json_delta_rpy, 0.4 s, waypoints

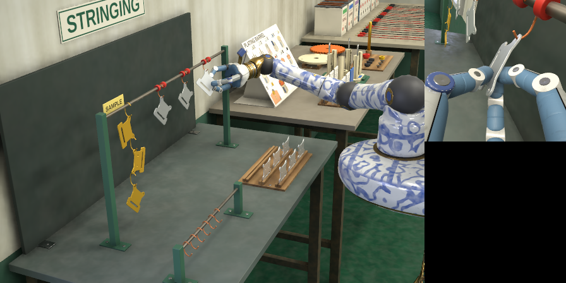R 690 -47 280, 42 90 -6, 88 -43 -20, 0, tips 0 -11 145, 8 4 144, -3 3 145. Base. Camera -136 1674 855, 40 -83 -38, -91 -42 -4

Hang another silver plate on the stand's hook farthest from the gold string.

{"arm": {"position": {"x": 8.4, "y": -6.9, "z": -0.5}, "rotation": {"roll": -8.7, "pitch": -11.8, "yaw": -2.4}, "thumb": {"thumb_x": 0.0, "thumb_y": -1.1, "thumb_z": 0.0}, "index": {"index_x": 1.1, "index_y": 0.0, "index_z": 0.1}, "middle": {"middle_x": -1.0, "middle_y": 0.0, "middle_z": 0.0}}, "base": {"forward": -0.2, "left": 0.0, "turn_left": 0.0}}
